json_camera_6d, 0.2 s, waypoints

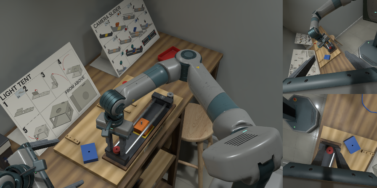R -96 213 1337, 0 71 70, -91 -29 29, 41. L -215 197 986, 41 -2 91, 55 80 -23, 128. Base. Camera 1983, 0 -72 -70
{"right": {"position": [-0.096, 0.213, 1.337], "rotation": [-0.414, 0.636, -0.651, -0.910, -0.291, 0.294], "gripper": 0.041}, "left": {"position": [-0.215, 0.197, 0.986], "rotation": [0.727, -0.598, -0.338, 0.552, 0.801, -0.230], "gripper": 0.128}, "base": [0.000, 0.000, 0.000]}

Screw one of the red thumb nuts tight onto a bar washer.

{"right": {"position": [-0.095, 0.213, 1.338], "rotation": [0.218, 0.683, -0.697, -0.976, 0.149, -0.158], "gripper": 0.041}, "left": {"position": [-0.215, 0.197, 0.986], "rotation": [0.728, -0.597, -0.338, 0.552, 0.802, -0.229], "gripper": 0.128}, "base": [-0.001, 0.000, 0.000]}
